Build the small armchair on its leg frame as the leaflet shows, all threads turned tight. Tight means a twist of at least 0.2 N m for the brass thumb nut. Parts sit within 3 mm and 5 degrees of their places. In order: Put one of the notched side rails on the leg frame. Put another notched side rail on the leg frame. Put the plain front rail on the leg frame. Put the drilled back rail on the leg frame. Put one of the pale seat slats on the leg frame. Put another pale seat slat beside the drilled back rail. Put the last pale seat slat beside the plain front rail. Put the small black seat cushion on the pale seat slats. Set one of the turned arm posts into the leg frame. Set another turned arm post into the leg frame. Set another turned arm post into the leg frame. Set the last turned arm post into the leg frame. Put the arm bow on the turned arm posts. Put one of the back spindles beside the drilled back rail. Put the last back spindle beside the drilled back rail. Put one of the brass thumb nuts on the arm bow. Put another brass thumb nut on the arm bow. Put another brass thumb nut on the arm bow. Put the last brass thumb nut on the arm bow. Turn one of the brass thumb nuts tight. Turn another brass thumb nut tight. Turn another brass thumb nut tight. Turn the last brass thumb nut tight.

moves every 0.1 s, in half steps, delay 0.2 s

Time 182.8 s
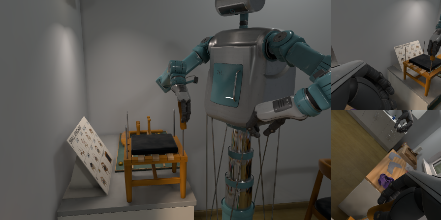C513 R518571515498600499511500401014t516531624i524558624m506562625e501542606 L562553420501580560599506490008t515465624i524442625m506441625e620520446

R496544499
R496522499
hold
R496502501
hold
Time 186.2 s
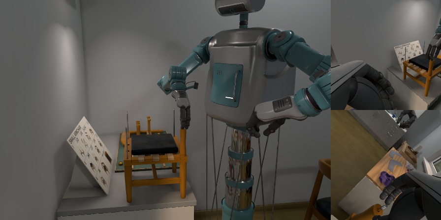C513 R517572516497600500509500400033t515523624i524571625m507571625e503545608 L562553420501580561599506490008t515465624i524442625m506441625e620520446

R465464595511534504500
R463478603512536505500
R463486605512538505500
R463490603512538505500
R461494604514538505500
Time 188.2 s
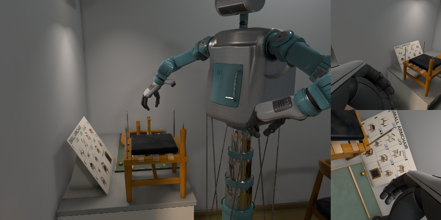C513 R480578618507592539407520469034t515522624i524572625m507571625e511523678 L562553420501580561599507490008t515465624i524442625m506441625e620520446

R466542590512538505500
R464542591512536505500
R464542591512536505500
R466542592512538505500
R467542594512538505500e500500500
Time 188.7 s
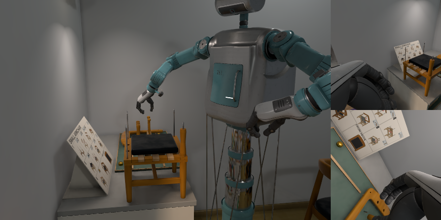C513 R471589642517588544402517504034t515522624i524572625m507571625e516519684 L562553420501580561599506490008t515465624i524442625m506441625e620520446

R465544595512536507500
R463544595512536507500
R465546597512536505500
R463544597510536506500
R461544597510536506500
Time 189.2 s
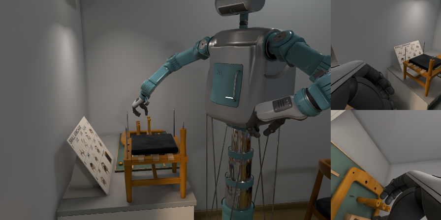C513 R462601667529584545408510539034t515522624i524572625m507571625e516520683 L562553420501580561599506490008t515465624i524442625m506441625e620520446

R461548597512534505500
R465552595512532505500
R472558572507524504500
R485560541505514503500
R495548514
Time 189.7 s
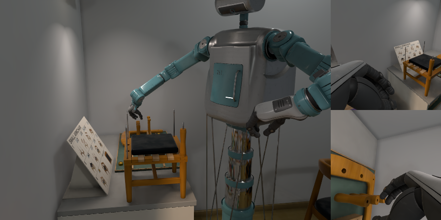C513 R453613693539582542425502566034t515522624i524572625m507571625e513532675 L562553420501580560599506490008t515465624i524442625m506441625e620520446

R498526500
hold
hold
hold
R498516500500500502500
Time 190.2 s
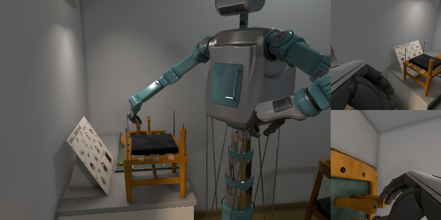C513 R452621696540581542427501569034t515522624i524572625m507571625e511539666 L562553420501580560599506490008t515465624i524442625m506441625e620520446

R498532500
R500540498499500502500
R500534498
R500522500
hold
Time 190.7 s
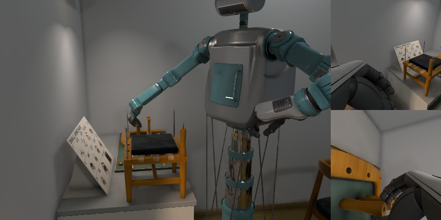C513 R452627696539582541428500569034t515522624i524572625m507571625e510542661 L562553420501580561599506490008t515465624i524442625m506441625e620520446

hold
Rt500503500i500498500m500497500
R500500500t500505500i500496500m500495500
Rm500495500
Rt500504500i500496500m500495500
Rt500504500i500496500m500495500
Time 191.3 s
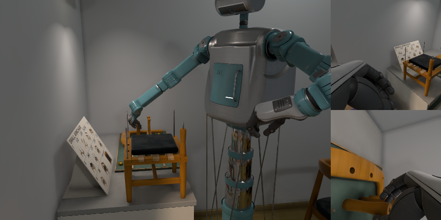C513 R452629696539582541427500569030t515525624i524570625m507569625e509544658 L562553420501580561599506490008t515465624i524442625m506441625e620520446

Rt500504500i500496500m500495500
Rt500504500i500496500m500495500
Rt500499500i500496500m500500499
Ri500496500
Ri500496500
